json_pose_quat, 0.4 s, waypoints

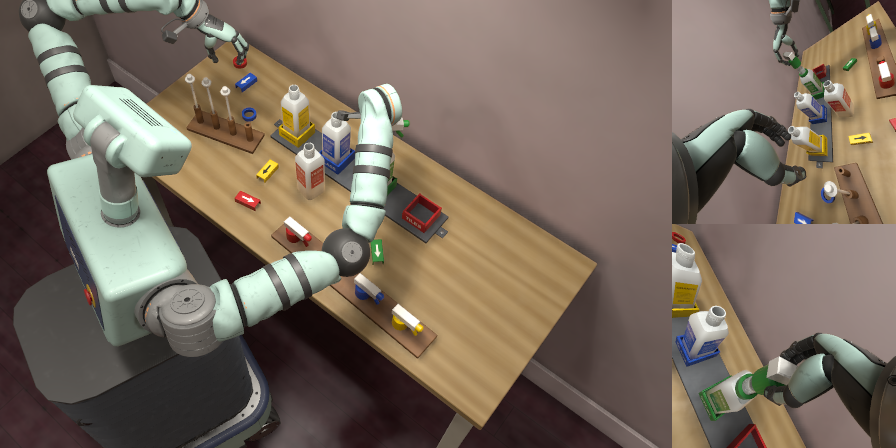R 655 0 241, 1 -3 -100, 77 64 -1, 28, tips 13 19 104, 20 60 105, 5 59 105. L 427 309 306, 0 0 -100, -87 50 0, 40, tips 12 -13 105, 20 -66 105, 6 -66 105. Base. Camera 75 -755 1385, 27 45 -85, 86 -51 0
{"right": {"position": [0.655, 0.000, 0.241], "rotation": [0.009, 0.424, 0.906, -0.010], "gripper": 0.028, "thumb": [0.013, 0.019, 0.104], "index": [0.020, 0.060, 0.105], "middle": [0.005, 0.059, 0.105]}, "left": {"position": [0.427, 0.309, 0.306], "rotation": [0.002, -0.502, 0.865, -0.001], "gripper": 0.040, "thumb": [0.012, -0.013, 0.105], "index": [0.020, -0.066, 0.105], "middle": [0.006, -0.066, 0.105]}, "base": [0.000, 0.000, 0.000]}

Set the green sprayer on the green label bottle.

{"right": {"position": [0.654, -0.001, 0.218], "rotation": [0.010, 0.424, 0.906, -0.011], "gripper": 0.013, "thumb": [0.014, 0.035, 0.100], "index": [0.019, 0.051, 0.103], "middle": [0.005, 0.051, 0.103]}, "left": {"index": [0.020, -0.065, 0.106]}}
